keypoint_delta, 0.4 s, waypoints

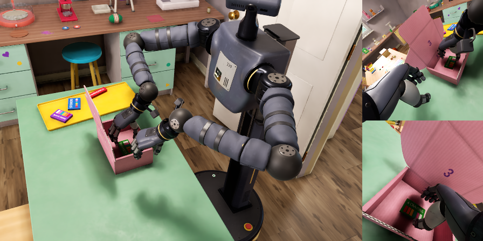R -156 940 979, 0 100 0, -88 0 -47, 61, tips 15 8 125, 21 85 126, 4 85 126, -12 85 122, -27 87 109. L -53 829 811, 2 99 14, 99 0 -13, 37, tips 15 -21 124, 21 -73 125, 4 -73 125, -13 -73 122, -28 -75 109. Base. Camera 1853, 5 64 76, 100 -7 0

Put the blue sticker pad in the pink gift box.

R492444528504500502496501498t500499500i500500500m500500500r500500500l500500500 L500500500496500501505500500t500500500i500501500m500500500r500500500l500500500 B500500500
